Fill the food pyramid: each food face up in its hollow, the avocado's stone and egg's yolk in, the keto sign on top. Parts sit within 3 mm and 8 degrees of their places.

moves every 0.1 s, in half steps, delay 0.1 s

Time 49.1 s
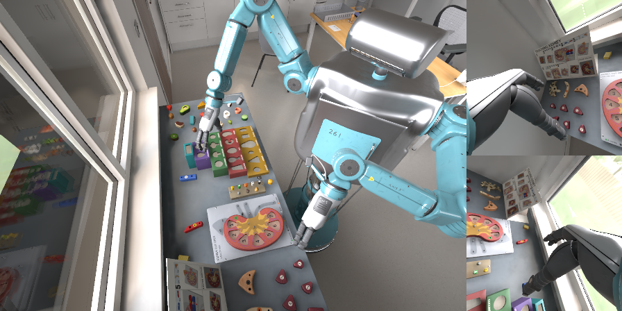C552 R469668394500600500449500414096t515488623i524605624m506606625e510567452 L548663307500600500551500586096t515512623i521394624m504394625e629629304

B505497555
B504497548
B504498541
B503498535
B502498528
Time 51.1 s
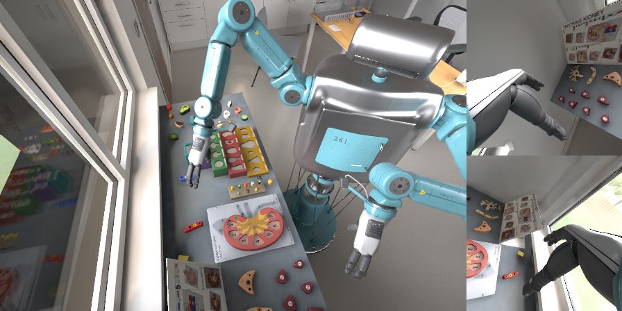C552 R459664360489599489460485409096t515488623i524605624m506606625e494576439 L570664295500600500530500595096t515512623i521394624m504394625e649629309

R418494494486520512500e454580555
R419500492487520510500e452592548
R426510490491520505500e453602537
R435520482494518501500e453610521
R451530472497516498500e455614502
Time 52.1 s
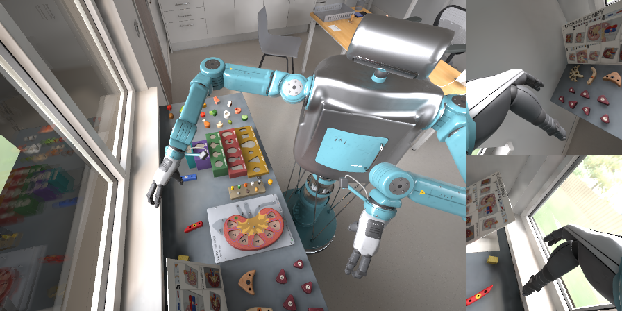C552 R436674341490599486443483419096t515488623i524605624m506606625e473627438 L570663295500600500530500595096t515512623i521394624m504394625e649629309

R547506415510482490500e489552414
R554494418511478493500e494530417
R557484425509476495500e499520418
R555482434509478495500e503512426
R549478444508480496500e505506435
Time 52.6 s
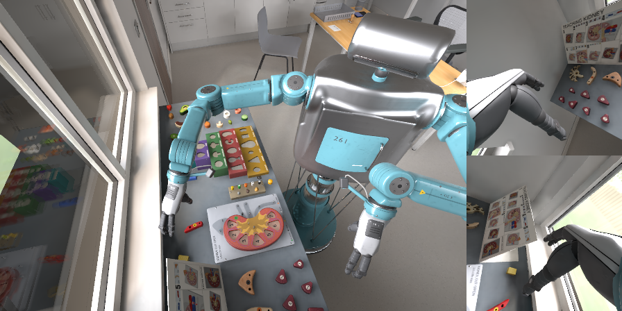C552 R450672321499600496460496409096t515488623i524605624m506606625e471636416 L570663294500600500530500595096t515512623i521394624m504394625e649629309

R542478457508482499500e507502447
R535482469506486499500e505498461
R522488482503492500500
R509496492
hold
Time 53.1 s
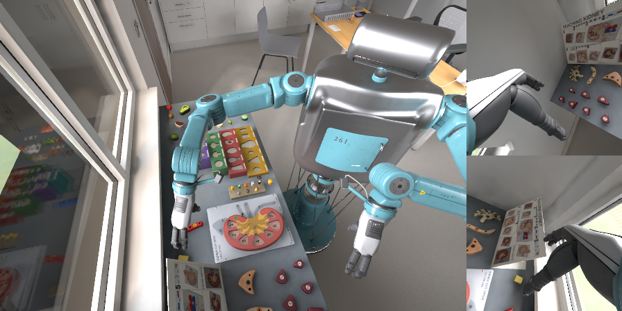C552 R458668313500600500470500405096t515488623i524605624m506606625e473636406 L570663294500600500530500595096t515512623i521394624m504394625e649629309

hold
R500500500
R500498500 L500504500e497516500
Re498506499 L500512500e494534501
Re498512499 L500520500e493546499
R500498500e497516498 L500524500e491552498
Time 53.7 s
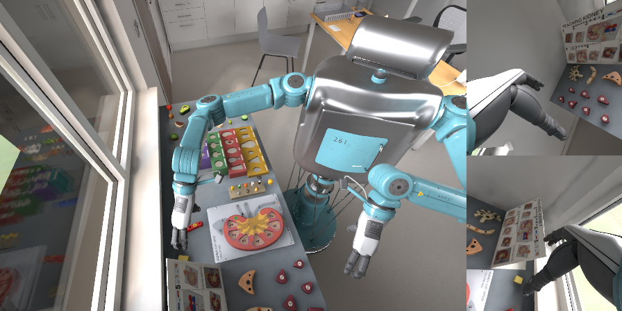C552 R458669313500600500469500405096t515488623i524605624m506606625e472637406 L570666295500600500530500595096t515512623i521394624m504394625e649635309

Re497520495 L498528499e491556498
Re498524493 L498534499e491560498
Re496526492 L500536500e491562498
Re496528492 L500540500e490566497
Re496530489 L500542500e490568497
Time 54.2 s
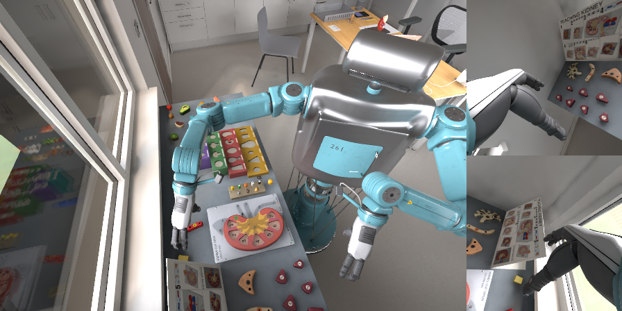C552 R458668313500600500469500405096t515488623i524605624m506606625e472644404 L570675294500600500531500595096t515512623i521394624m504394625e646652309

Re496530489 L500542500e490568497
Re497530488 L500540500e488564496
Re497530488 L500538500e487562497
R500500500e497526488 L500534500e487558500
Re499522489 L500530500e487552500
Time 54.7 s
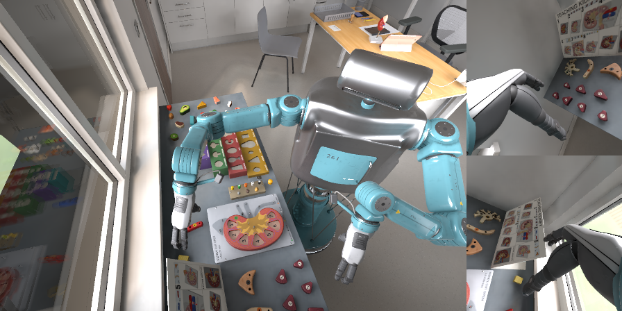C552 R458668313500600500469500405096t515488623i524605624m506606625e471652401 L570686294500600500530500595096t515512623i521394624m504394625e643669308

R500502500e497520490 L502526501e489546501
Re499516492 L500520500e489540501
R500502500 L500514500e489530504
Le492518504
hold
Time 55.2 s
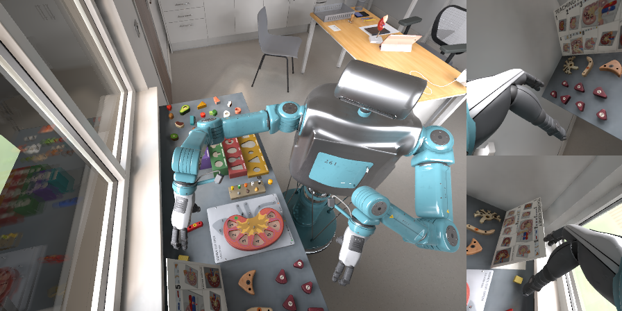C552 R458668313500600500469500405096t515488623i524605624m506606625e470655399 L570690294500600500530500595096t515512623i521394624m504394625e640678308

hold
hold
R487500497t500501500i500497501m500499500
R472502496t500506501i500490501m500493500
R451514492t500511501i500485501m500488500
R432530489500498500500t500515501i500488500m500488500
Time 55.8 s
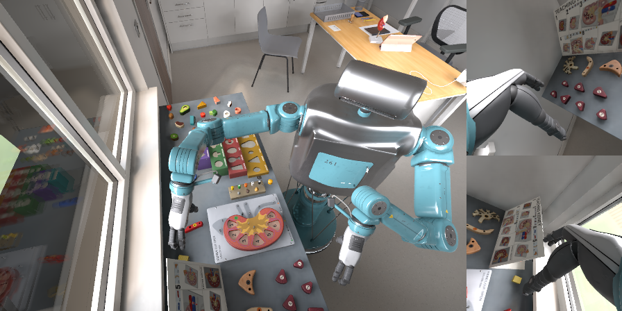C552 R454669313500600500470500405094t515491624i524599626m506602625e471655398 L570690294500600500530500595096t515512623i521394624m504394625e640679308

R420546488t500513500i500490500m500488500
R419560487t500512500i500489500m500488500 L499500502
R436574490t500513500i500488500m500488500
R458586495t500512500i500489500m500488500
R478596498t500504500i500495500m500495500
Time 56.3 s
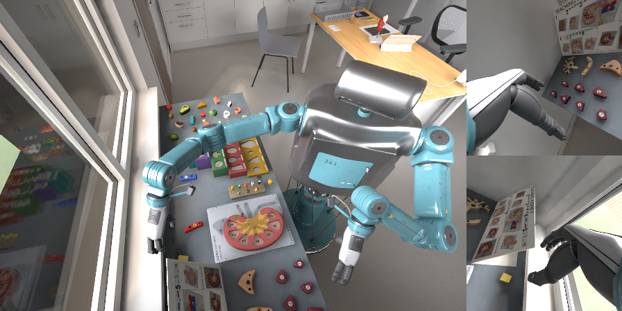C552 R435684310501600501470501404055t515512624i524580626m506583625e472660393 L570690295500600500530500595096t515512623i521394624m504394625e640679309

R494604498t500503500i500497500m500495500
R500606500t500503500m500496500
R500606500i500496499m500497499e502532514
R500606500t500501500i500499500m500498500
R500606500t500503500i500498500m500498500
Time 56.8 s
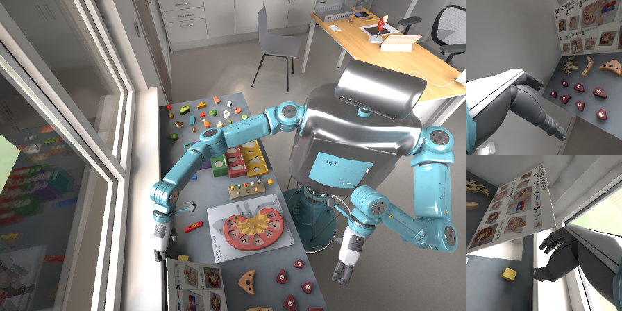C552 R434712310500600500470500405042t515518624i524574625m506576625e472669396 L570690295500600500530500595096t515512623i521394624m504394625e640679309

R502606501t500501500i500502500m501500500
R500604500i500501500
R500600500t500499500
R500592500
R500570500
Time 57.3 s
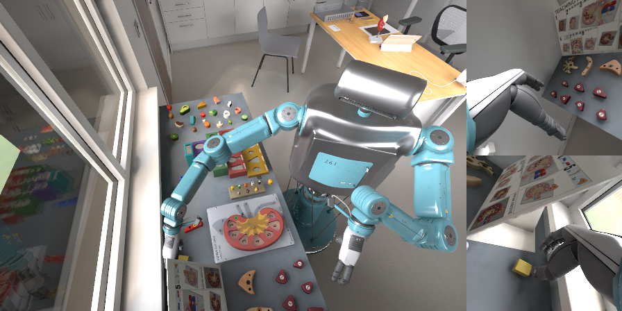C552 R434740310500600500470500404042t515519624i524575625m507576625e477680392 L570690295500600500530500595096t515512623i521394624m504394625e640679309

R500544500
R500520500
hold
hold
hold
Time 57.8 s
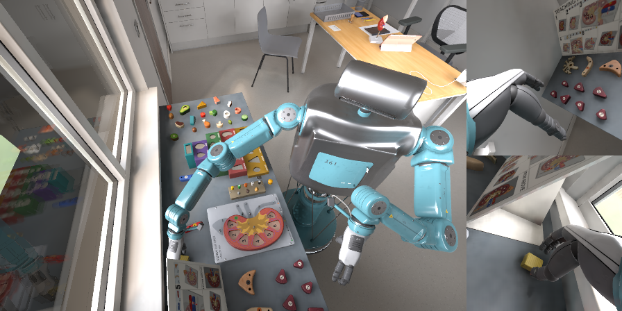C552 R434748310500600500470500404042t515518624i524575625m507576625e479683390 L570690295500600500530500595096t515512623i521394624m504394625e640679309

hold
R500484500
R500464500
R500434500499500502500
R500412500
R500396500e478454521
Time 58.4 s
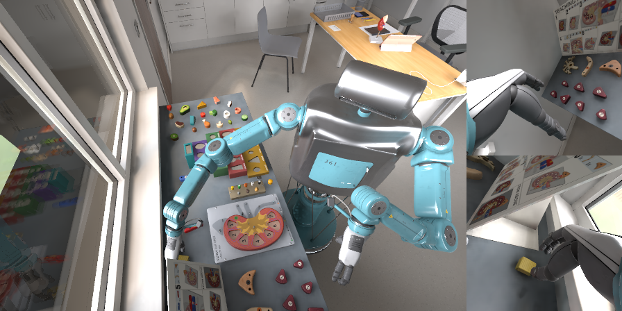C552 R434735310499600500470499405042t515518624i524575625m507576625e475678395 L570690295500600500530500595096t515512623i521394624m504394625e640679309

R500392500e483452515
R502390501
R503390500
R500392500
R500396500
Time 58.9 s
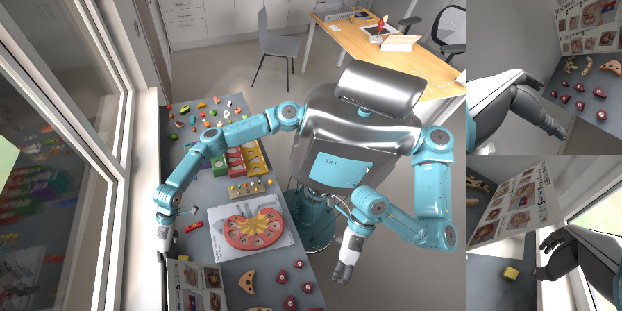C552 R434706310499600500470499405042t515518624i524575625m507576625e472667397 L570690295500600500530500595096t515512623i521394624m504394625e640678309

R500410500
R502434501
R500486503
R502538504500502500500
R500580503
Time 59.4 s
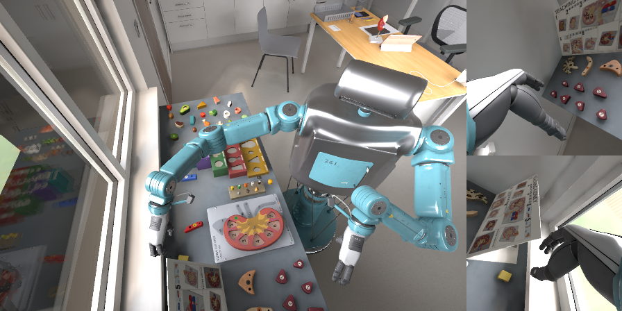C552 R434696310499600500470500405042t515518624i524575625m507576625e472663396 L570690295500600500530500595096t515512623i521394624m504394625e640678309

R500600500
R500608500e503532510
R500610500e505532504
R499610502 L500500500
R500610500
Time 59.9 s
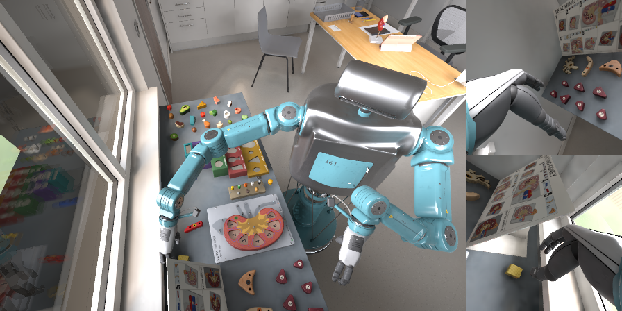C552 R434724310500600500469500405042t515518624i524575625m507576625e473673398 L570690295500600500530500595096t515512623i521394624m504394625e640679309

R500606500
R500596500500500500500
R500572500
R500548500
R500524500
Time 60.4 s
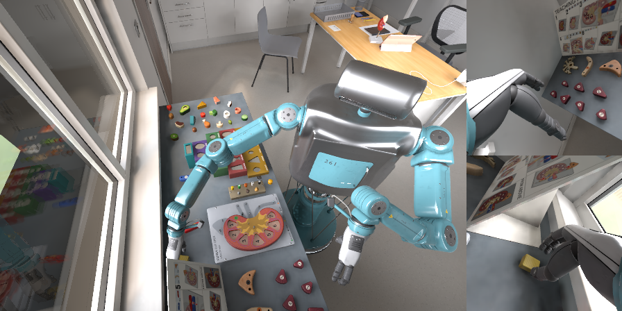C552 R434746311500600500469500405042t515518624i524575625m507576625e477682393 L570690295500600500530500595096t515512623i521394624m504394625e640679309

hold
hold
hold
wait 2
Re504508498
Re510518497
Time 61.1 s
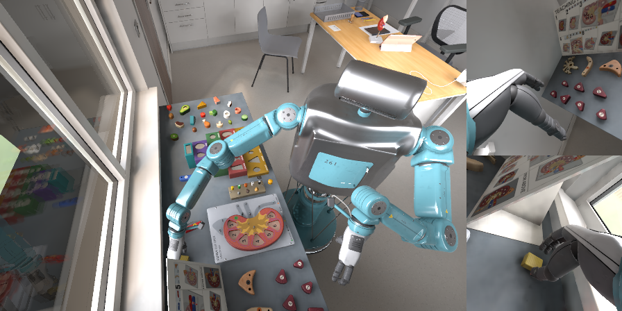C552 R434747310500600500469499405042t515518624i524575625m507576625e478683392 L570690295500600500530500595096t515512623i521394624m504394625e640679309

Re510522497
Re508520496
Re511520496
Re513520493
hold
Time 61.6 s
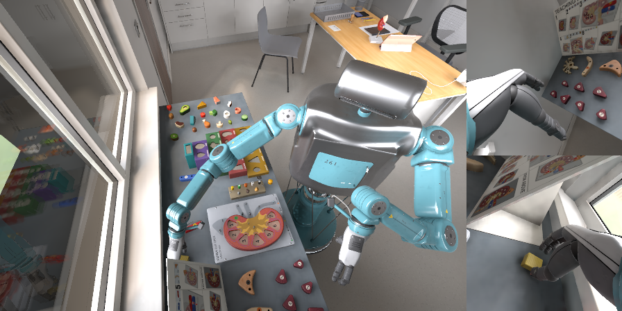C552 R434747310500600500469500405042t515518624i524575625m507576625e481689391 L570690295500600500530500595096t515512623i521394624m504394625e640678309

hold
hold
R500512500t500503500i500497500m499498500
R499524502t500505500i500495500m499496500
R500528500t500505500i500495500m500496500
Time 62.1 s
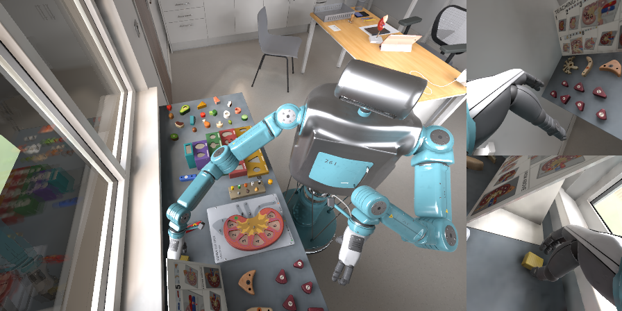C552 R434750311500600500469500405038t515520624i524573625m506574625e482690390 L570690295500600500530500595096t515512623i521394624m504394625e640678309

R500524500t500505500i500495500m500496500
R500514500t500504500i500495500m500496500
Rt500504500i500495500m500496500
Rt500504500i500495500m500496500
Rt500499500i500497500m500501500
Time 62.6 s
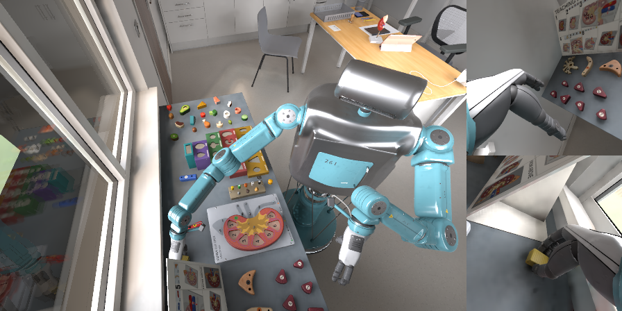C552 R434753311500600500469500405028t515525625i524566626m506569625e483690389 L570690295500600500530500595096t515512623i521394624m504394625e640678309

Rt500504499m500499500
Rt500509498i499497499m500497499
Rt501513497i499496498m500495498
Rt501511497
Rt501511498i499494499m500495499
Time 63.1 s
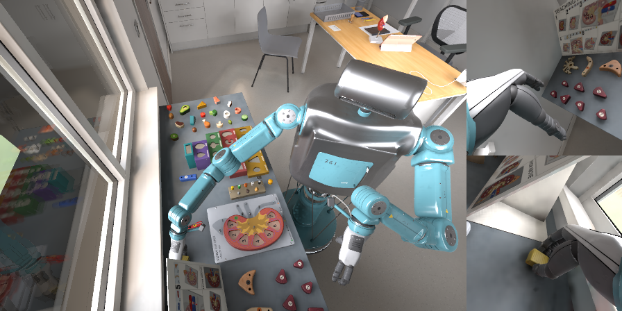C552 R434753311500600500469500405026t515526624i524566625m506569625e483690389 L570691295500600500530500595096t515512623i521394624m504394625e640678309

Ri499494499
hold
Re507510495
hold
Re511516493
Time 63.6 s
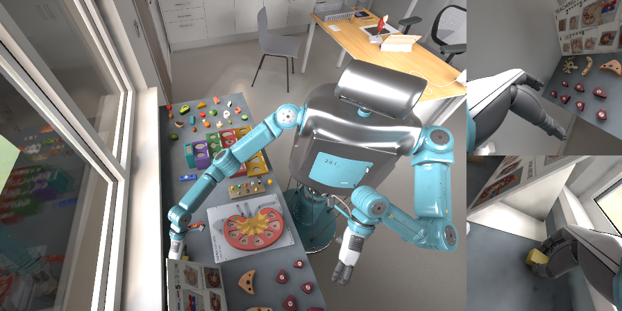C552 R434753310500600500469500405026t515526625i524566626m507569625e484692389 L570691295500600500530500595096t515512623i521394624m504394625e640679309

Re513518490
R500496500
R500480500
R499460502501500498500
R499432502e490490510
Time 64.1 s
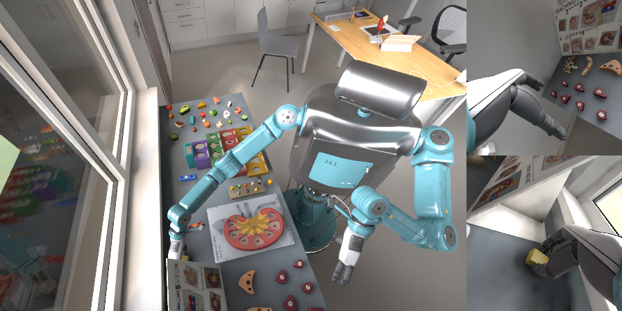C552 R434749311500600500469500405026t515526625i524566626m507569625e485693389 L570690295500600500530500595096t515512623i521394624m504394625e640679309

R498410499e486484512
R500396500
R501392498
R500390500
R500390500
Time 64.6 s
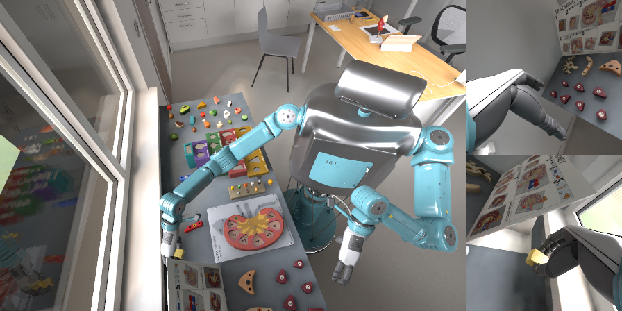C552 R434722310500600500470500405026t515526625i524566626m507568625e480687391 L570691295500600500530500595096t515512623i521394624m504394625e640679309

R500390500
R502394501
R505404507
R512422520500498500500
R526450548500496500500
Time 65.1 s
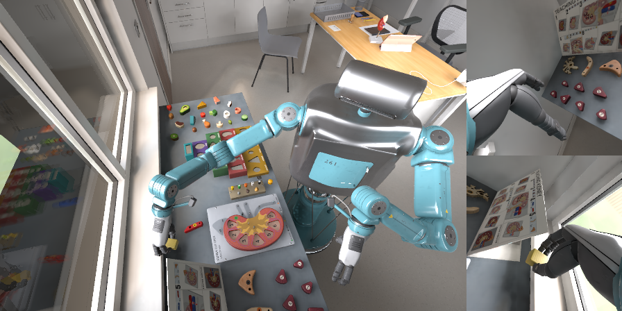C552 R435695312500600500470500405026t515526625i524566626m507568625e477677390 L570691294500600500530500595096t515512623i521394624m504394625e640679309

R537476575500496500500
R546496590500496500500
R550508595501494498500
R551514597501494498500
R551518597501494498500
